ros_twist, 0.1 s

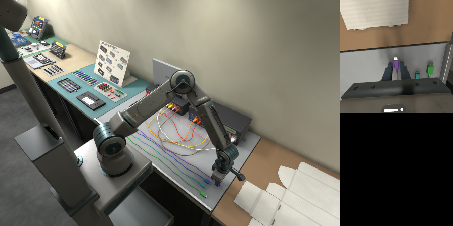R 343 -404 17, -1 0 -100, -100 2 1, 20. Base. Camera -180 -532 890, 58 49 -66, 64 -77 -1

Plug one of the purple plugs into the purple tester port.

twist: {linear: {x: 0.003, y: 0.000, z: -0.016}, angular: {x: 0.00, y: 0.00, z: 0.00}}
gripper: {position: 0.020}
cmd_vel: {linear: {x: 0.000, y: 0.000}, angular: {z: 0.00}}
